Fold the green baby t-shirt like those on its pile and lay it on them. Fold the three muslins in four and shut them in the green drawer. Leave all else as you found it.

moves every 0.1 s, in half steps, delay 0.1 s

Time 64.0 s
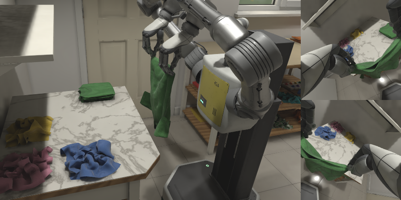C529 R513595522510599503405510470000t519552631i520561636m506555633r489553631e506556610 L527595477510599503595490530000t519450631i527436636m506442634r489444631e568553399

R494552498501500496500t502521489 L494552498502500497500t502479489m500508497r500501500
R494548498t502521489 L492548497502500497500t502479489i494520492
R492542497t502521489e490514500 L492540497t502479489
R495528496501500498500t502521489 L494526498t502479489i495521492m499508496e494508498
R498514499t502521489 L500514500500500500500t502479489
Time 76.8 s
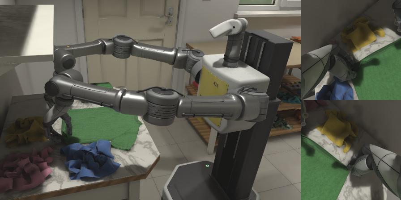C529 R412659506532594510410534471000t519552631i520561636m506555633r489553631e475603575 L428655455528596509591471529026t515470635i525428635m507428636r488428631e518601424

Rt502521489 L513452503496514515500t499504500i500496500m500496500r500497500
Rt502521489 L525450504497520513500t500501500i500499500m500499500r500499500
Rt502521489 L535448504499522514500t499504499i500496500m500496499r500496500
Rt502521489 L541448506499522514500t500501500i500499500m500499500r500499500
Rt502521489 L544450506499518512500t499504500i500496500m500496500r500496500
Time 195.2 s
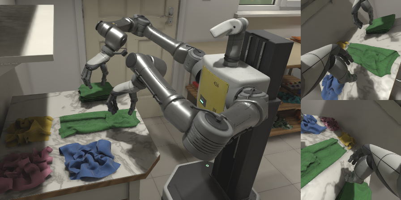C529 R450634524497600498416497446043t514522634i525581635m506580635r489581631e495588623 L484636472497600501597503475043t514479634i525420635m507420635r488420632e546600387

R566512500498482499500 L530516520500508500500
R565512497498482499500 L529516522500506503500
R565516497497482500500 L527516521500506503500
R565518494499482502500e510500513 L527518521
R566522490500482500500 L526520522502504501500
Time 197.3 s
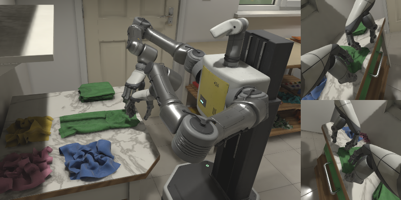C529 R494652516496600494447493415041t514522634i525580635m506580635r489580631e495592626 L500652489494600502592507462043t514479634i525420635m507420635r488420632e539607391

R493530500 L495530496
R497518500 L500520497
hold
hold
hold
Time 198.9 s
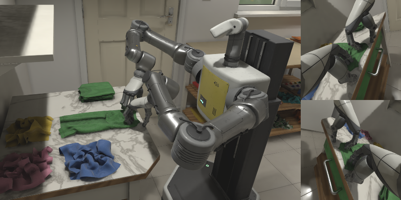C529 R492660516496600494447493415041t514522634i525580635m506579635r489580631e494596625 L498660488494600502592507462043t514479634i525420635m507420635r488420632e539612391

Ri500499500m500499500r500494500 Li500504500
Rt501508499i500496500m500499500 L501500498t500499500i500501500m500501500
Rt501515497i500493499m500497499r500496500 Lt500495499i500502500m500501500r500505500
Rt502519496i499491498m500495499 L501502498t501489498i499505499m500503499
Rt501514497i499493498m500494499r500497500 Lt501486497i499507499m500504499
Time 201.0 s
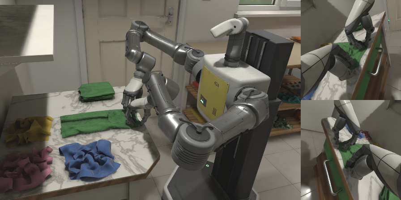C529 R492661516496600494447492415003t518545631i524562633m506566633r489564631e493596625 L498661488494600502592507462013t517461633i524434635m507431635r488434632e539613391

R504504501t499504499i500498500m500497500r500499500 Lt499497500i500502500r500502500
Rt499505499 Lt499497499i500503500m500502500
Rt499505499i500497500m500496500r500499500 L503502500t499496499m500502500r500502500
R502504501t499504499i500497499r500499500 Lt499495498i500504499m500503500r500502500
Rt499504499i500496499m500496500r500498500 Lt499496499m500503500r500502500
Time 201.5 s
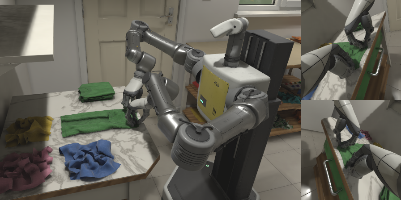C529 R492661516496600494447492415000t518548630i524560634m507564634r489562631e493596625 L498661488493600502592507462000t519451630i524439633m507436634r488437632e539613391

Rt499505499r500498500 L503504500t499496499i500504499r500502500
Rt499505499m500496500 Lt498511504i501497502m500500501r500499500
Rt499505499i499496499r500498500 Lt498507503i500497501m500498501r500501500
Rt499505498i499495499m500496500 Lt499499500i500501500m500501500r500502500
Rt500506497m500496499r500498500 Lt500490496i499504498m500503499
Rt500506497i499494498m499496499 Lt500490496i499505498
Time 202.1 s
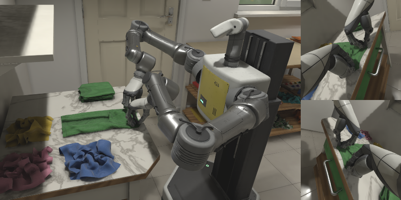C529 R492661515496600494447492415000t518549631i524560634m507562634r489559631e493596625 L498661488493600503592507462000t518454632i524440634m507437634r488439632e539613391

Rt500506498 Lt500493497
Rt500506498r500499500 Lt500494498
Rt500506498m500497500 Lt500494498
Rt500506498 Lt500494498
Rt500506498 Lt500494498m500502500r500501500
Rt500506498m500497500 Lt500494498
Rt500507497i500494498r500499500 Lt500494498
Rt500507497 Lt500494498i500505499r500501500
Rt500507497 Lt500493498
Rt500507497m500497499 Lt500493497i499506498r500502500
R503504502t500507497 Lt500493497i499506498m499502500
R503500502501502498500t500507497 L501500498500498497500t500493497
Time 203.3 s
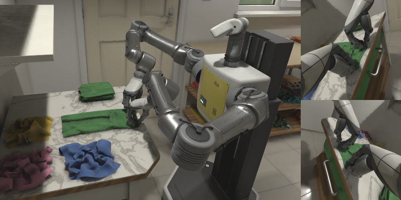C529 R492661515496600494447492415000t519549631i525559634m506560634r489557631e493596625 L498661488493600503592507462000t519450632i525440634m507440634r489441632e539613391

R502492501504504495500t500507498i498493498 L501490498499498494500t500493497
R498482499506506495500t500507498 L500480497498496493500t500493497i499507498
R498472499506508495500t500507497r500499500 L498470499499496492500t500492497
R498466499508508493500t500508497i499492497m500497500 L498464499499494492500t500492497m500501500r500501500
R495464496509508492500t500508497r500499500 L497462498500496490500t498508503i500499501m501498502r500502500
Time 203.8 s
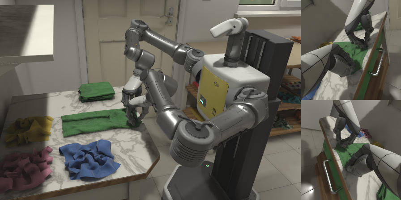C529 R492658516499600497444497417000t519550632i524559635m506559634r489557631e493594623 L498658488498600502593503464000t519450631i525440635m506442634r489442632e538610392

R495476496505504494500t500508497m500497499 L495474496499498492500t499505503i500502501m501502502r500506500
Rt500508497m500497499r500499500 Lt499503502i500503500
Rt500509497 Lt500499501i500505500m500504500r500500499
R503498500t500509497m500497499 L503498500t500496499i499503499m500502499
Rt500509497i498491497r500499500 Lt501490497i499506498m500503498
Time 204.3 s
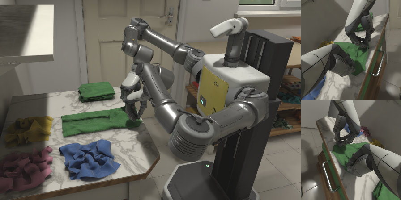C529 R491653516503600501441502419000t519550632i525559635m506558634r489555631e492592622 L497653488503600501594497466000t518455634i525442636m507443636r489448632e537607393

Rt500509496m500496499 L502498501t501485495i498508497m499505498
Rt500509496r500499500 L500500503500500503500t501489496i499506498m499503499
Rt500510496i499490496r500499500 L499500504502502504500t500496498i499503499m500500499r500498500
Rt500510496 L499500504501502506500t500501500i500501499m500498500r500497500
Rt500510496 L499498504501502506500t499508501i500495500m500493501r500494500
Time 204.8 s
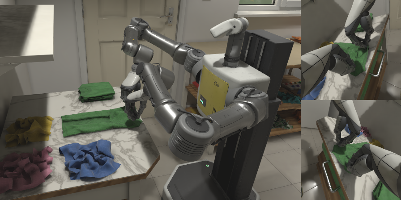C529 R491653516503600501441502419000t519550632i525559635m507557635r489554631e492592621 L497653488502600501594499465000t518453634i525443636m506445635r489444631e537607393

Rt500510496 L498498506501502508500t499505500i500498500m500497501r500497500
Rt500510496 L499500504501502508500t499507500i500496500m500495500r500495500
Rt500510496 L499502504502502507500t500502500i500499500m500499500r500499500
Rt500510496 L500500503502502507500t499504500i500496500m500496500r500496500
Rt500510496 L500500503501502508500t500502500i500498500m500498500r500498500
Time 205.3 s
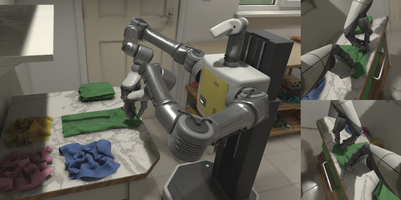C529 R491653516503600501441502419000t519549632i525558635m507557635r489554631e492592621 L496653490495600503593505464006t517460634i525439635m506439635r488438631e537608393

Rt500510496 L502502501501502508500t499505500i500495500m500495500r500495500
Rt500510496 L503506500502502507500t499507500i500493500m500492500r500493500
Rt500510496 L503516500t498510500i500490500m500490500r500490500
Rt500510496 L503522500t499507500i500493500
Rt500510496 L503520500
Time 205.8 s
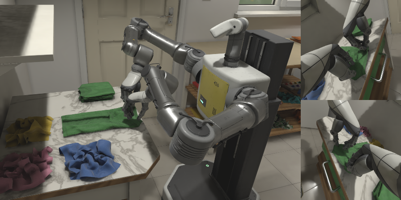C529 R491653516503600501441502419000t519549632i525558635m507557635r489554631e492592621 L495655490490599504592511462022t515468634i525430635m506430635r488430631e538610392

Rt500510496 L501512498
Rt500510496
Rt500510496
Rt500510496
Rt500510496
Rt500510496
Rt500510496
Rt500510496 L502500501
Rt500510496 L502502501
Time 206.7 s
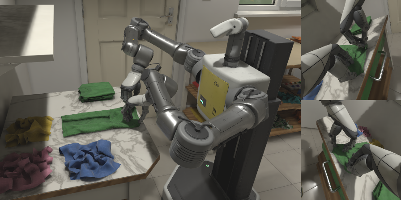C529 R491653516503600501441502419000t519549632i525558635m507557635r489554631e492592621 L495658490490599504592511462029t515472634i525427635m506426635r488426631e538612392

Rt500510496 L503504500
Rt500510496 L503504500
Rt500510496 L501504498
Rt500510496 L500504500
Rt500510496 L500504500
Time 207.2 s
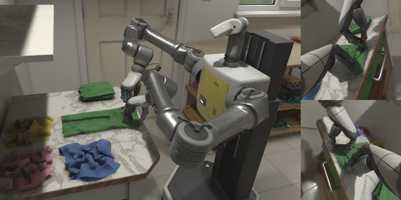C529 R491653516503600501441502419000t519549632i525558635m507557635r489554631e492592621 L495659490490599504592511462029t515472634i525427635m506426635r488426631e538612392

Rt500510496 L502504501
Rt500510496 L503504500
Rt500510496 L503504500
Rt500510496 L503506500t500498500i500502500m500502500r500502500
Rt500510496 Lt500495500m500501500r500505500
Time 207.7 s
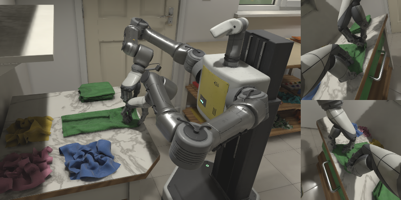C529 R491653516503600501441502419000t519549632i525558635m507557635r489554631e492592621 L495660490490599504592511462029t515471634i525427635m506427635r488426631e537613392

Rt500510496 Lt501490498i500505499m500502499r500506500
Rt500510496 Lt501486497i499507498m500504499r500505500
Rt500510496 L500504500t501484495i499509497m500505498
Rt500510496 Lt501483494i499510497m500506498r500502500
Rt500510496 L503502500t500488496m500505499r500502500
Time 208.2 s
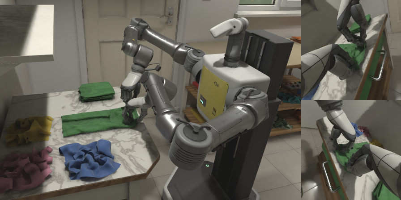C529 R491653516503600501441502419000t519549632i525558635m507557635r489554631e492592621 L495661490490599504592510462003t518453630i524437633m506432633r488433631e537614392

Rt500510496 Lt499494499i500504500
Rt500510496 L503502500t499497499r500502500
Rt500510496 L501504498t499499500i500503500r500503500
Rt500510496 Lt499502501i500501500m500502501r500503500
Rt500510496 L503504500t498504501i500499500m500501501
Rt500510496 Lt498505502i500498501m500500501r500502500
Rt500510496 Lt498506502m500500501
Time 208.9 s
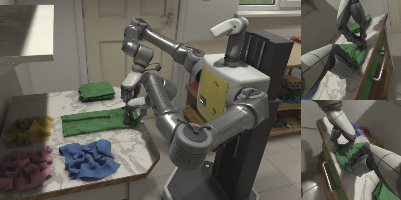C529 R491653516503600501441502419000t519549632i525558635m507557635r489554631e492592621 L495661490490599504592511462003t518455631i524438634m506434634r489437631e537614392

Rt500510496 Lt499502501i500500501
Rt500510496 Lt499497499i500503499m500502500
Rt500510496 Lt500492497i499506498m500504499
Rt500510496 Lt501483493i499510496m500506498
Rt500510496 Lt502480491i498512495m500507498
Rt500510496 Lt502479490m500507498
Rt500510496 Lt502479490i498513495r500501500
Rt500510496 Lt502479490i498514495
Rt500510496 L501506498t502479489m500507498r500502500
Rt500510496 Lt502478489i498515494
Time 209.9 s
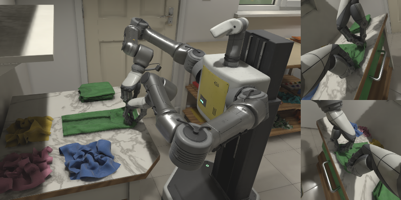C529 R491653516503600501441502419000t519549632i525558635m507557635r489554631e492592621 L495661490490599504592511462000t518453631i524438634m507438633r489440631e537614392

Rt500510496 Lt502478489
Rt500510496 Lt502478489m499507498
Rt500510496 L503504500t502478489
Rt500510496 Lt502478489
Rt500510496 Lt502477489
Rt500510496 Lt502477489i499516494
Rt500510496 Lt502477489r500501500
Rt500510496 Lt502477489m500507498
Rt500510496 Lt502477489m500508498
Rt500510496 Lt502477489r500501500
Rt501513495i497490496m499496498 Lt502477488i496516493
Rt502522489i496484493m499493496 L504504498t502477488r500501500
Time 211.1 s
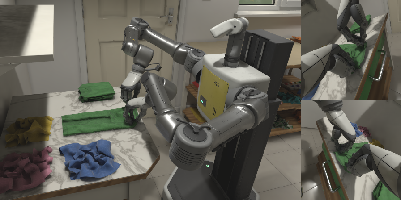C529 R491653516503600501441502419000t519550632i525558635m507557635r489554631e492592621 L495661490490599504592511462000t518452632i526439635m506439634r489442631e537614392

Rt502524488i496483493m499492496 L504500498498498496500t502477488
R501498498502502501500t502523488i497482492r500499500 L505490496498498493500t502477488i497517493
R501496498t502522488i498481491 L505480496497496490500t502477489
R501494498502502501500t502522488i498480491 L504472498497496490500t502477489m500507497
R501494498t502522488 L503478500t502476488r500501500
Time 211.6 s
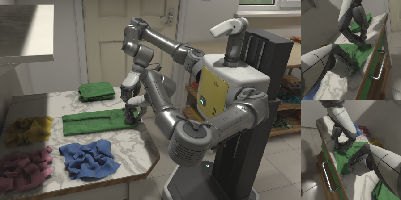C529 R490653515503600501440503420000t519553631i525560636m505552632r489553631e492591621 L495659490495600502593506464000t518452632i525438635m506441634r489442631e537612393

Rt502521488r500502500 Lt502476488i497518493
Rt502522488 Lt502476488
Rt504520489 Lt502476488
Rt503512493i504485494m501500500 Lt502476488i498519492m499507497r500501500
Rt501504497i505490497m501503501 Lt502476488
Rt499495500i504496499m501505502 Lt502475488
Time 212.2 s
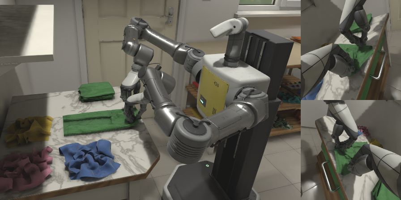C529 R490652515502600502440503420000t519552631i520561636m506551632r489555631e492591621 L495657490496600502593504464000t518452632i525438635m507441634r489443631e536610394

R502498497499502502500t499494501i501498499m500505502r500501500 Lt502476488m500507497
R504498495498502503500t498492502i500501500m500506503r500503500 Lt502477488
R503498492496502505500t498489502i500504501m500508502r500507500 Lt502477488r500501500
R503500492494502505500t498488502i500508501m500509501r500508500 Lt502477488
R503500492494504505500t499492501i500505500m500506500r500507500 Lt502477488
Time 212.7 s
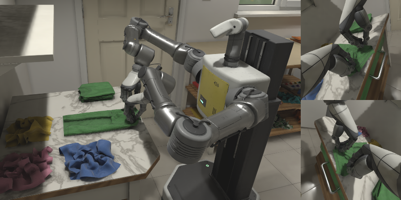C529 R490652515501600500439500421001t517543633i525561636m506559635r489558631e492591620 L495657490496600502593504464000t519450632i528439635m506442634r489444631e536610394

R504500495494504505500t499493501i500505500m500506501r500507500 Lt502477488
R504500495495504506500t499497501 Lt502477488
R504502495495504506500t499495500i500505500m500506500r500506500 Lt502477488
R502502497495504506500t500498500i500502500m500503500r500503500 Lt502477488
R504504498495502504500t499495500i500505500m500505500r500505500 Lt502477488
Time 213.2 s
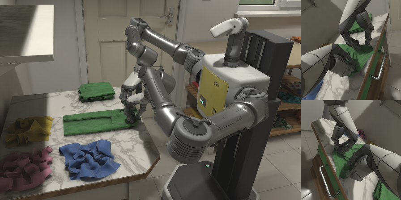C529 R490653513496600495437493423020t516532634i525569636m506568636r489568631e491591620 L496657490496600502593504464000t519450632i528439635m506442634r489445631e536610394

R503510500495502504500i500504499m500505500r500505500 Lt502477488
R503520500m500504500 Lt502477488
R503524500 Lt502477488
R503520500 Lt502477488
R503512500 Lt502477488
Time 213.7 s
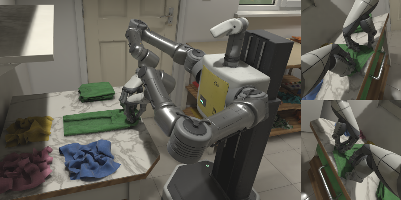C529 R491657513493599491436489424030t515528634i525574635m506574635r489575631e491594620 L495657490496600502593504464000t519450632i528439635m506442634r489445631e536610394

Lt502477488
Lt502477488
Lt502477488
Lt502477488
Lt502477488
Lt502477488
Lt502477488
R501500498 Lt502477488
R501502498 Lt502477488
R503504500 Lt502477488
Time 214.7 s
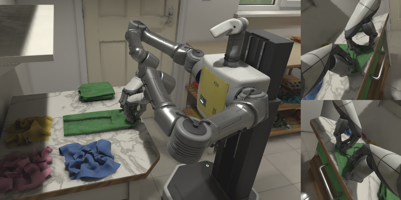C529 R491658513493599492436489424030t515527634i525574635m506574635r489575631e490595620 L495657490496600502593504464000t519450632i528439635m506442634r489445631e536610394

R503504500 Lt502477488
Lt502477488
R500502500 Lt502477488
R500504500 Lt502477488
Lt502477488
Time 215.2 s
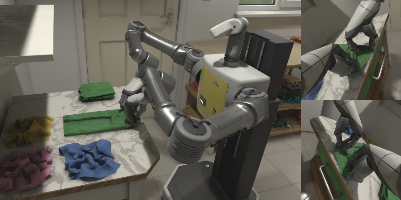C529 R490660513493599492436489424030t515528634i525574635m506574635r489575631e490595619 L496657490496600502593504464000t519450632i528439635m506442634r489445631e536610394

R503502500 Lt502477488
Rt500502500i500498500m500497500r500497500 Lt502477488
Rt500503500i500499500m500499500r500495500 Lt502477488
R501504498t501510498i500496499m500497499r500495500 Lt502477488
R501502498t501517495i499492498m500496498r500496500 Lt502477488
Rt502524492i499488496m500493497 Lt502477488
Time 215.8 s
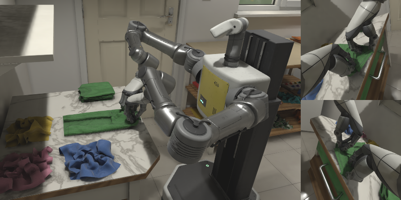C529 R491660513493599492436489424025t515531634i525572635m506572635r489570631e490596619 L496657490496600502593504464000t519450632i528439635m506442634r489445631e536610394

Rt502524491i499487496m500492497 Lt502477488
R503500500t500515494r500498500 Lt502477488
R503502500t500509497i499493499m500496500r500497500 Lt502477488
Rt499506498i499494499 Lt502477488
Rt499504499i499495499r500497500 Lt502477488
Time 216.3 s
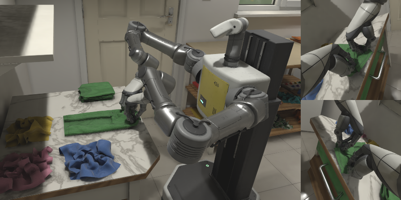C529 R490660512493599492436489424000t519548629i524564633m506565633r489567631e490596619 L496657490496600502593504464000t519450632i528439635m506442634r489445631e536610394

R503500500t499501501i500497500m500498501r500497500 Lt502477488
R501502498t498497502i500499501m500499501 Lt502477488
Rt498496502i501500501r500498500 Lt502477488
Rt499496502r500497500 Lt502477488
R502504501t499495502 Lt502477488
Ri500502501 Lt502477488
Rt499495502m500500501 Lt502477488
R503504500t499493502m500501501r500501500 Lt502477488
Rt499494502i501500501m500499501 Lt502477488
Rt499496501i500501500m500501500r500499500 Lt502477488
R502504501t500504499i500497499m500499499 Lt502477488
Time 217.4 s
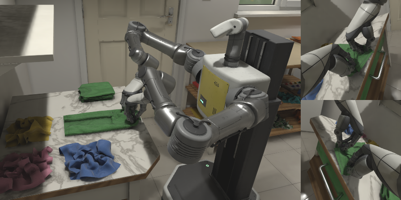C529 R490660512493599491436489424003t518544632i525563635m506563635r489562631e490596619 L496657490496600502593504464000t519450632i528439635m506442634r489445631e536610394

Rt500510497i499494498m500497499r500498500 Lt502477488
Rt501518493i499489496m500494498 Lt502477488
R503502500t502523489i498486494m500492497 Lt502477488
Rt502524488i498485494m500492497r500499500 Lt502477488
R503504500t502524488 Lt502477488
Rt502524488i498484494 Lt502477488
Rt502524488m499492497r500499500 Lt502477488
Rt502524488 Lt502477488
Rt502524488r500498500 Lt502477488
Rt502524488m500492497 Lt502477488
Rt502524488 Lt502477488
Rt502525488 Lt502477488
Rt502525488i497484493m499491496 Lt502477488
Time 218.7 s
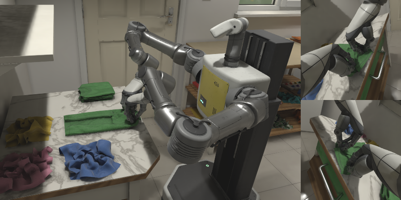C529 R490660512493599491436489424000t518548632i525562635m507562635r489558632e490596619 L496657490496600502593504464000t519450632i528439635m506442634r489445631e536610394

Rt502525488i497483493 Lt502477488
R503502500503500500500t502525487 Lt502477488
R502500501504500498500t502525487 L501496498t502477488
R502492501505500496500t502525487 L501492498500500497500t502477488
R502484501506502495500t502524487 L501486498496498495500t502477488
R499474502508502493500t502524487 L500482500498498493500t502477488
R497468500509502492500t502524488 L498480499496498492500t502477488
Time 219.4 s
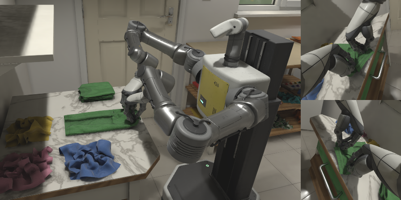C529 R490659513495600495435493424000t518548632i526562635m506560634r489558632e489595618 L495656490498600501594502465000t519450632i528439635m506442634r489445631e536608394

R496466499510502490500t502524488 L498478496497500490500t502477488
R494466498510502487500t502524488 L497476498500500490500t502477488
R491466498508502486500t502524488r500499500 L494474495504498488500t502477488
R487466497505502484500t502524488 L489472494507498488500t502477488
R482470497505504484500t502524488 L486472492507498488500t502477488
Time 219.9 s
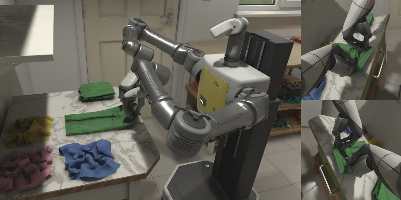C529 R489651513505600503434505425000t518548632i526562635m506560634r489557632e490591617 L495650489507600500594493466000t519450632i528439635m506442634r489445631e535605396

R482476497505504486500t502524488 L486474492506498489500t502477488
R486480495504502491500t502524488 L489480494504498491500t502477488
R490486497503502492500t502524487 L492486497t502477488
R496492499t502524487 L496490499501500498500t502477488
R500496500t502525488 L500494500501500498500t502477488
